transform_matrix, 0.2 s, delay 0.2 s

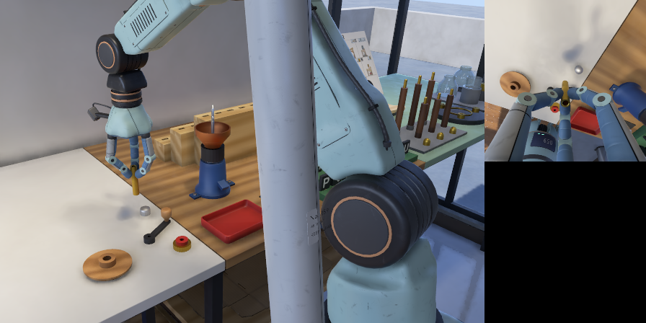R 492 95 132, 0 -1 -100, -6 -100 1, 9, tips 0 -12 146, 11 7 145, -11 6 145. Base. Camera -306 468 552, 69 -59 -42, -64 -77 3
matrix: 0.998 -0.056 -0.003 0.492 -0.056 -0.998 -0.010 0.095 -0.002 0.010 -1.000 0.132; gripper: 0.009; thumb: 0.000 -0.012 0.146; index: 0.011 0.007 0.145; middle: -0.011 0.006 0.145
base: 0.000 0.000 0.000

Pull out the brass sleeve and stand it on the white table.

matrix: 1.000 -0.010 -0.006 0.489 -0.010 -1.000 -0.002 0.123 -0.006 0.002 -1.000 0.061; gripper: 0.000; thumb: 0.000 -0.003 0.141; index: -0.001 0.000 0.139; middle: 0.002 0.001 0.139
